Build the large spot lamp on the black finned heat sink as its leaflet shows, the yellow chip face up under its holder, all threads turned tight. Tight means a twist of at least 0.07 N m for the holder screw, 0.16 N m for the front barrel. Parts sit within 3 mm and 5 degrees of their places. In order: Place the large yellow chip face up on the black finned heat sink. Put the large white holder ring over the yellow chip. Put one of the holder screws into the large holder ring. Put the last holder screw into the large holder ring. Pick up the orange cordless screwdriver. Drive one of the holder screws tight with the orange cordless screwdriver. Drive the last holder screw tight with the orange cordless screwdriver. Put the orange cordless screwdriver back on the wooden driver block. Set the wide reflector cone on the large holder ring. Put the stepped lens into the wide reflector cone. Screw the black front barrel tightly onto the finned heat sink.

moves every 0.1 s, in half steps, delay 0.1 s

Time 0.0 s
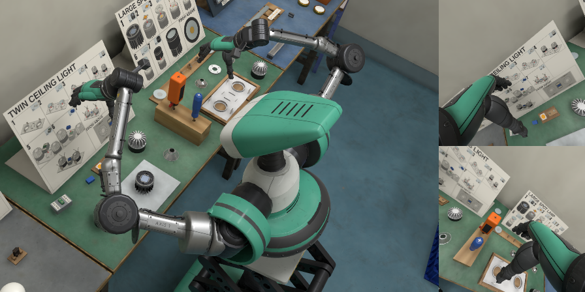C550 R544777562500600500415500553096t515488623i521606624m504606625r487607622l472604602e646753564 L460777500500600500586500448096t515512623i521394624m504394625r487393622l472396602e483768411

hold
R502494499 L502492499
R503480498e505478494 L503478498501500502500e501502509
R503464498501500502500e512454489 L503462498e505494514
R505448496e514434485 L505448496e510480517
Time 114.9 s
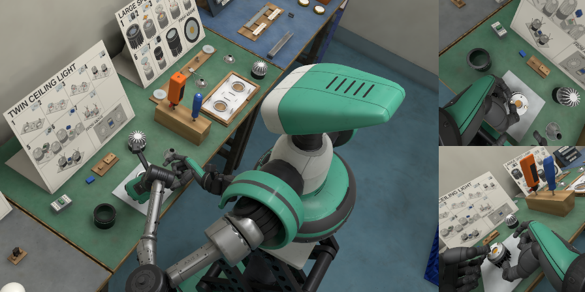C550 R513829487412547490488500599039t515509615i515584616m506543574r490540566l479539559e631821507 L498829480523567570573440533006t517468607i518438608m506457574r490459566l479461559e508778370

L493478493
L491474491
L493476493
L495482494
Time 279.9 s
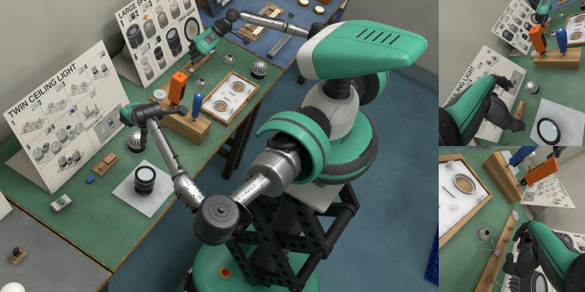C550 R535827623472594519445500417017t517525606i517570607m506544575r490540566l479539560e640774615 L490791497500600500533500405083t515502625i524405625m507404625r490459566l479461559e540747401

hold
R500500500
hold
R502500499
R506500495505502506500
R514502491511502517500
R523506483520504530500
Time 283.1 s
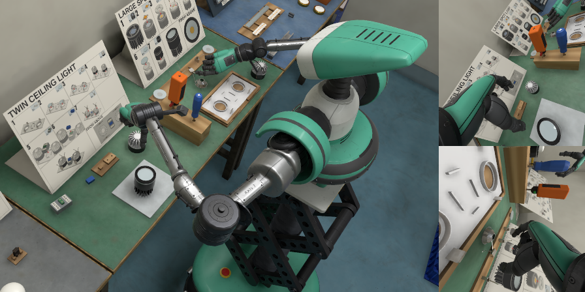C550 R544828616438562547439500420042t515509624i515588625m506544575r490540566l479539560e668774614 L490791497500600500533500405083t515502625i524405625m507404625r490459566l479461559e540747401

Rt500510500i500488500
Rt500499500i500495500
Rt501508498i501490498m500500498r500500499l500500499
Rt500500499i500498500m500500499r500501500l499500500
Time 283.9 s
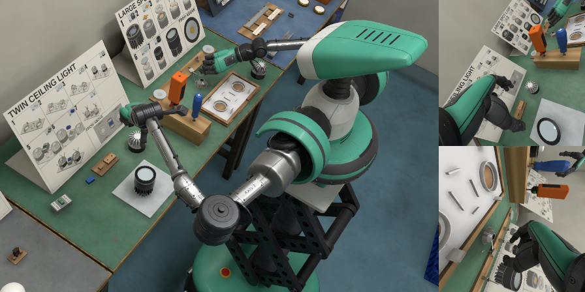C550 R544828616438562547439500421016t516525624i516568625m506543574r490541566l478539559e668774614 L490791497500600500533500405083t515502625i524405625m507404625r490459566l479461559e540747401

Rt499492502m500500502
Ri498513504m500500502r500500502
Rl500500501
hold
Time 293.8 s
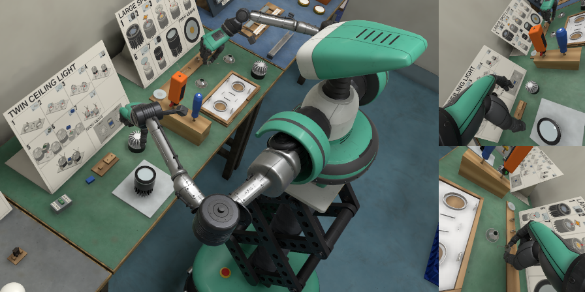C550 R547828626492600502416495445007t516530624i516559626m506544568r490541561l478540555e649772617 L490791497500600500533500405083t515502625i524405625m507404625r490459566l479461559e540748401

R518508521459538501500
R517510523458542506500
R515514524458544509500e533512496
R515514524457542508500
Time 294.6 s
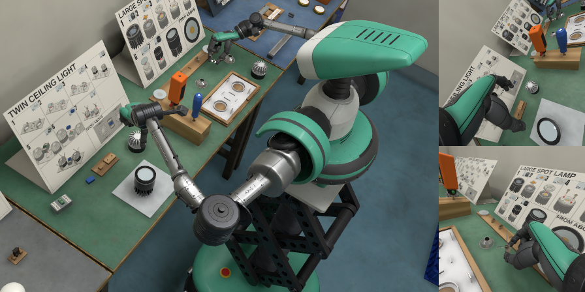C550 R552832633475584452403477509007t516530624i516559626m506544568r490541560l478540555e657777614 L490791497500600500533500405083t515502625i524405625m507404625r490459566l479461559e540748401

R512520521455532493500
R511522517461526494500
R506526510469518495500
R504528507482510497500
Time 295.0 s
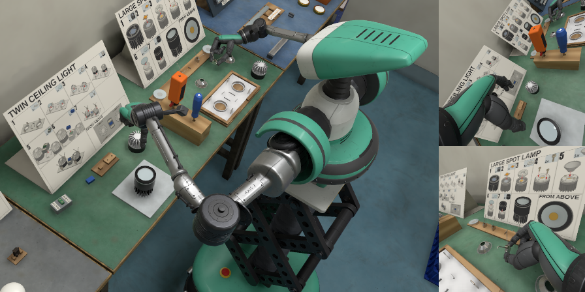C550 R555835636466567434407487535007t515530624i516559626m506544568r490541560l478540555e657781613 L490791497500600500533500405083t515502625i524405625m507404625r490459566l479461559e540748401

R503526503492504499500
R501520502
R500510500
hold
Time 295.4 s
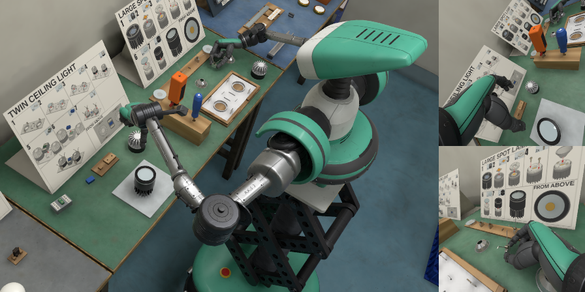C550 R555840636464563431408490539007t515530624i516559626m506544568r490541560l478540555e654784611 L490791497500600500533500405083t515502625i524405625m507404625r490459566l479461559e540748401

hold
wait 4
R500502500
R500506500501500502500
R500508500501500504500
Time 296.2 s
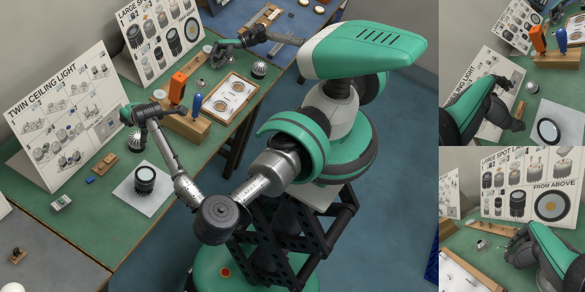C550 R555841636464564432408490538007t515530624i516559626m506544568r490541560l478540555e654784611 L490791497500600500533500405083t515502625i524405625m507404625r490459566l479461559e540748401

R500508500
R502506499
hold
hold
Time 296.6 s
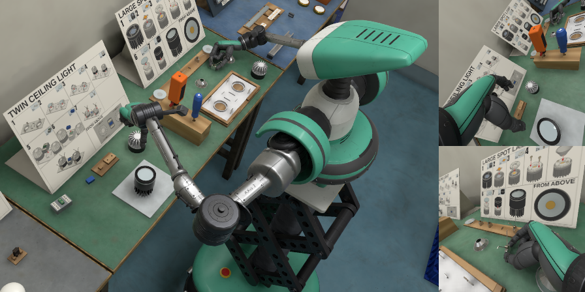C550 R555842636463563432408488538007t515530624i516559626m506544568r490541560l478540555e653785610 L490791497500600500533500405083t515502625i524405625m507404625r490459566l479461559e540748401

R500498500501500502500
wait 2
R500500500
R500502500
hold
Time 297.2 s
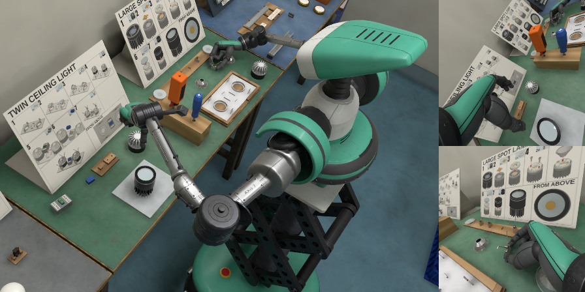C550 R555842636463563432409488538007t515530624i516559626m506544568r490541560l478540555e654786610 L490791497500600500533500405083t515502625i524405625m507404625r490459566l479461559e540748401

hold
hold
R500500500
R500502500
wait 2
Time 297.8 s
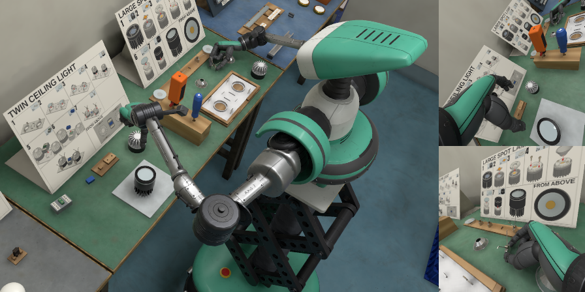C550 R555843636463563432409488538007t515530624i516559626m506544568r490541560l478540555e653786610 L490791497500600500533500405083t515502625i524405625m507404625r490459566l479461559e540748401

hold
hold
R500502500
hold
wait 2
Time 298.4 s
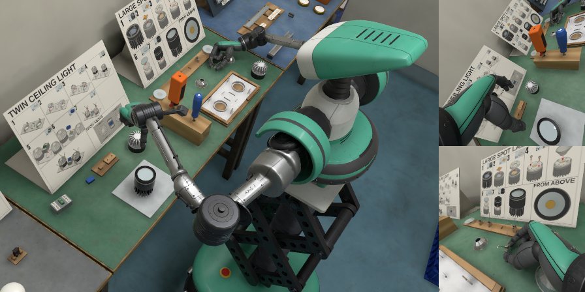C550 R555843636463563432409488538007t516530624i516560626m506544568r490541560l478540555e653786610 L490791497500600500533500405083t515502625i524405625m507404625r490459566l479461559e540748401

Rt499503499i500497499
Rt500499500i500499500
Ri500501500
Rt500498500i500502500
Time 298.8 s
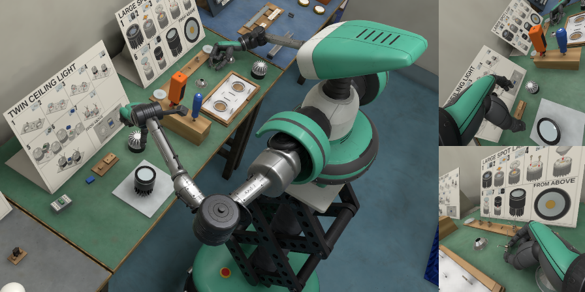C550 R555843636463563432409488538008t516529624i516561626m506544568r490541560l478540555e653786610 L490791497500600500533500405083t515502625i524405625m507404625r490459566l479461559e540748401

Rt500497500i500502500
Rt500496500i500503500
Rt499490500i500510499m500500502r500500502l500500502
Rt498489500i499508499l501499503
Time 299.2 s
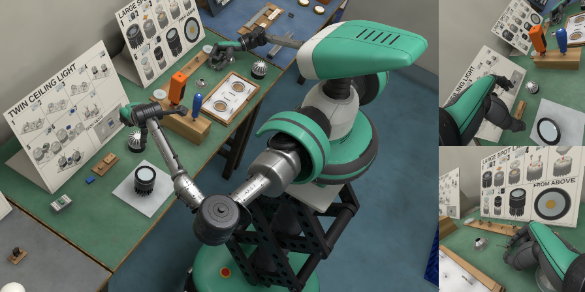C550 R555843636463563432409488538012t517527624i516563626m506544568r490541560l478540555e653786610 L490791497500600500533500405083t515502625i524405625m507404625r490459566l479461559e540748401

Rt497490500m500500502r500501503
Rt497493500m500500502r500500502l501499502
Rt497494500m500500502r500500502l500500502
Rt496495500m500500502r500500502
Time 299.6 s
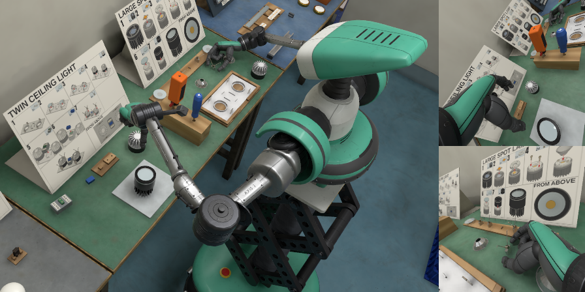C550 R555843636463563432409488538023t517520624i515571625m506544571r490541564l479539558e653786610 L490791497500600500533500405083t515502625i524405625m507404625r490459566l479461559e540748401

Rt496496501m500500502r500500502
Rm500500502r500499501
Rt496497501m500500502
Rt495497500
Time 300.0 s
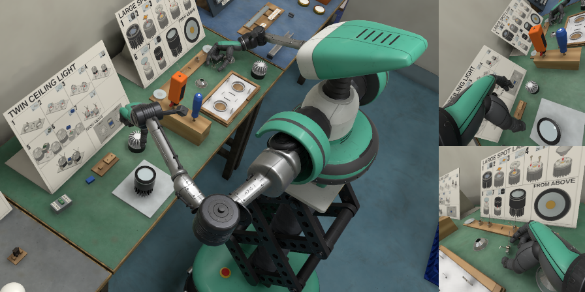C550 R555843636463563432409488539023t516519624i515571625m506543573r490540566l478539560e653786610 L490791497500600500533500405083t515502625i524405625m507404625r490459566l479461559e540748401

R503500500
R505496503t495497500
R506492508t495498500
R509486514
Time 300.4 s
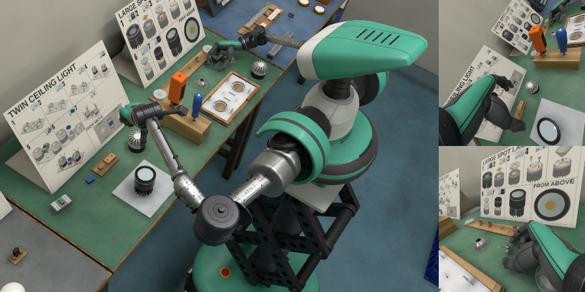C550 R555842637463563432409488538024t514518624i515571625m506543574r490540566l478539560e653786610 L490791497500600500533500405083t515502625i524405625m507404625r490459566l479461559e540748401

R509480516t498500500
R510476521t502503500
R509480516t504505500
Rt503505500
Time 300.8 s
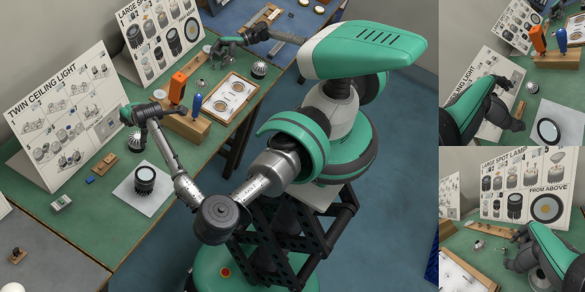C550 R557838640463563432409488539023t512519625i515571625m506543574r490540566l478539560e654784611 L490791497500600500533500405083t515502625i524405625m507404625r490459566l479461559e540748401

hold
hold
hold
hold
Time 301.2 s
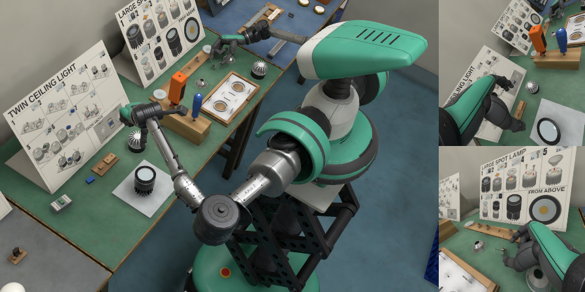C550 R557838641463563432409488538019t515523625i515571625m506543574r490540566l478539560e654784611 L490791497500600500533500405083t515502625i524405625m507404625r490459566l479461559e540748401

R500498500
hold
hold
hold
R500494500507496499500t501504500i500495500
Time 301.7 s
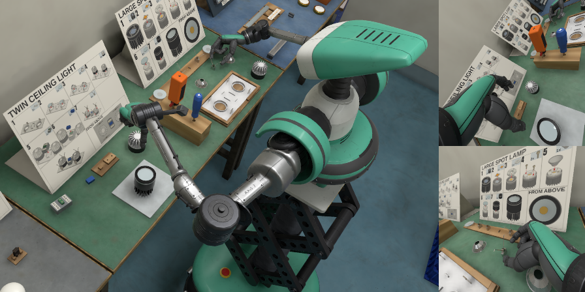C550 R557838641463563432409488538019t515523625i515571625m506543574r490540566l478539560e654783611 L490791497500600500533500405083t515502625i524405625m507404625r490459566l479461559e540748401

R500488500518492500500t501504499i501496499m500500499r500500499l501500499
R499478498534486500500t500502500i500498500m500501500r501500500l501500500
R500472497546478498500t500501500i500499500r500501500
R499466496553472497500t500504499i500495499m500500498r500501499l500500499
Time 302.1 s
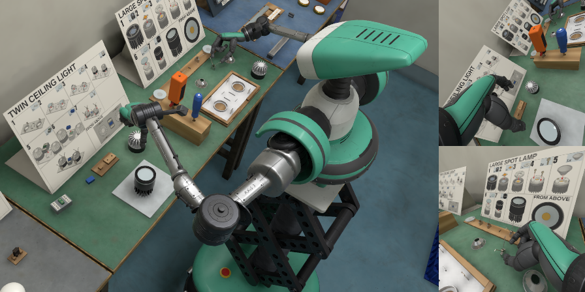C550 R557835641468574441406482529015t515526624i516568625m506544574r490540566l479539559e656781612 L490791497500600500533500405083t515502625i524405625m507404625r490459566l479461559e540748401

R499464496554468496500t500501500i499500500m500500501r500500501l500500501
R498464491555466493500t500504499i500497499m500500499r500500499l500500499
R495466488553464489500t500499501i500501501m500500501r500500501l500500501e502460514
R496468485551464486500t500502500i500498500r500500499l500500499
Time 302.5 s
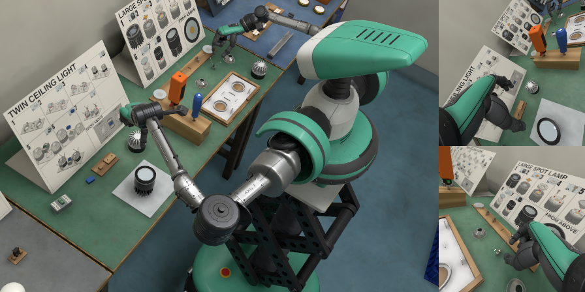C550 R557829641482593468402481499011t515529624i515565625m507544573r490540565l479539559e659775615 L490791497500600500533500405083t515502625i524405625m507404625r490459566l479461559e540748401

R494468487548462486500t500503499i500496499m500500497r500500497l500500498
R494474487541458489500t500499500i500501500m500500501r500500501l500500501
R493482485533452493500l500500501
R496492485523446499500r500500502
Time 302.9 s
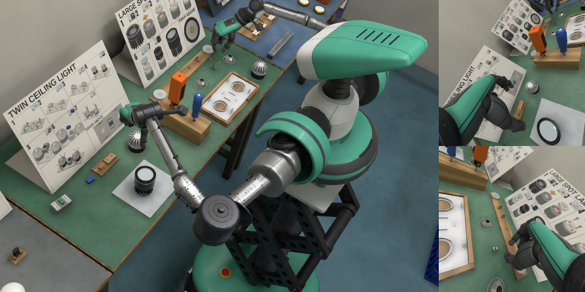C550 R557823639496600496406495468009t515530624i515564625m507543573r490540565l478539559e657769617 L490791497500600500533500405083t515502625i524405625m507404625r490459566l479461559e540748401

R497498487515442506500
R495502488511438509500
R495504488509438511500
R495506488511438509500e458500496
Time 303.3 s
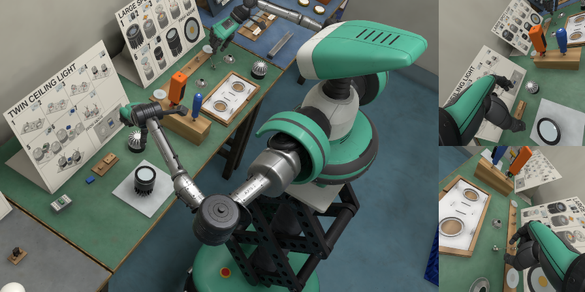C550 R556823637492600505427497431012t515528624i515566625m507544574r490540566l478539559e650770617 L490791497500600500533500405083t515502625i524405625m507404625r490459566l479461559e540748401

R497510490511442507500
R496520493510454505500
R498532494507470505500
R500542497504484502500
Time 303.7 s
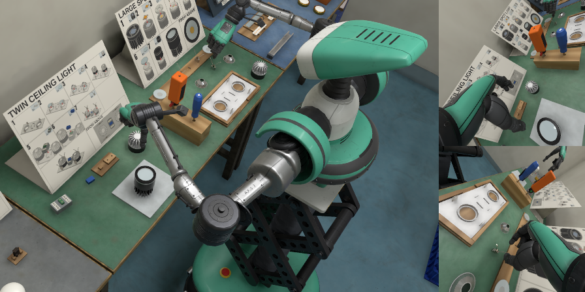C550 R555826635485599507457499410012t515528624i515566625m507544574r490540566l478539559e642771616 L490791497500600500533500405083t515502625i524405625m507404625r490459566l479461559e540747401

R502546499
R500540500
R500526500
R500512500
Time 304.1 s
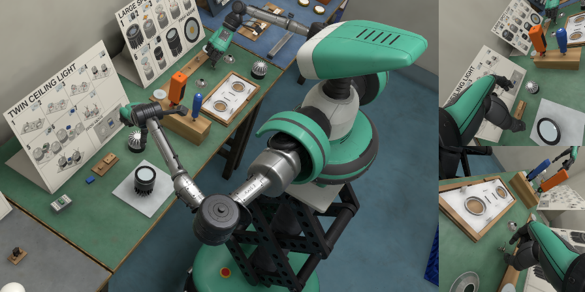C550 R555835635484598507461500408012t515528624i515566625m507544574r490540566l478539559e639774615 L490791497500600500533500405083t515502625i524405625m507404625r490459566l479461559e540748401

hold
hold
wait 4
R500506500
R500514500500502500500
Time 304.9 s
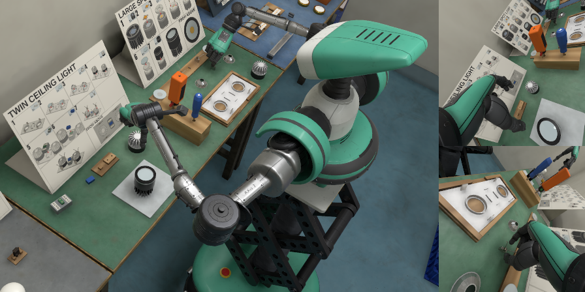C550 R555836635484598507461500408012t515528624i515566625m507544574r490540566l478539559e639774614 L490791497500600500533500405083t515502625i524405625m507404625r490459566l479461559e540747401

R499520498500504500500
R499520498
R500518500500502500500
R500514500
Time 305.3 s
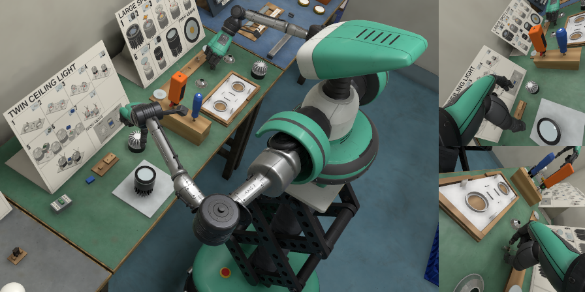C550 R554840635484598508459500409012t515528624i515566625m507544574r490540566l478539559e638776614 L490791497500600500533500405083t515502625i524405625m507404625r490459566l479461559e540747401

R500512500
R500510500
hold
hold
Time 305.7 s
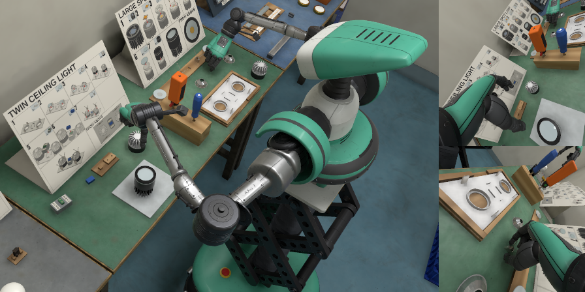C550 R554842635484598508459500409012t515528624i515566625m507544574r490540566l478539559e638777613 L490791497500600500533500405083t515502625i524405625m507404625r490459566l479461559e540747401

hold
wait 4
R503496500503500510500
R503494500507500518500
R506494500506502513500
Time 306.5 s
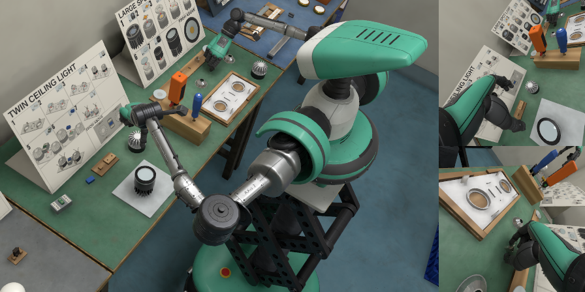C550 R554842635482598508459500409012t515528624i515566625m507544574r490540566l478539559e639777613 L489791497500600500533500405083t515502625i524405625m507404625r490459566l479461559e540747401

hold
hold
hold
hold
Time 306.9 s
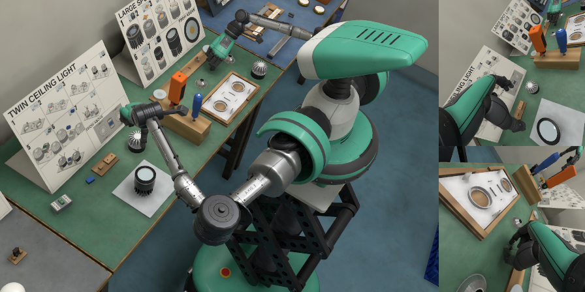C550 R555841635476597511458500409012t515528624i515566625m507544574r490540566l478539559e644777614 L490791497500600500533500405083t515502625i524405625m507404625r490459566l479461559e540747401

hold
hold
R500502500
R500504500
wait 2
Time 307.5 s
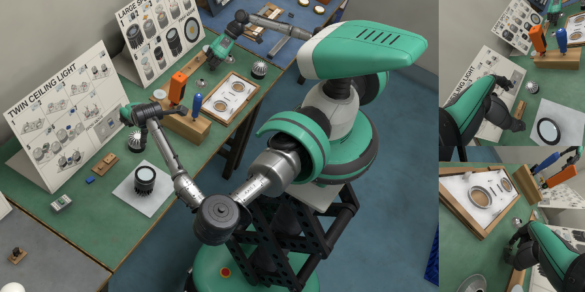C550 R555842635476597511458500409012t515528624i515566625m507544574r490540566l478539559e643778614 L490791497500600500533500405083t515502625i524405625m507404625r490459566l479461559e540747401

hold
Rt500505500i500496500
hold
Rt500505500i500496500
Rt500504500i500496500
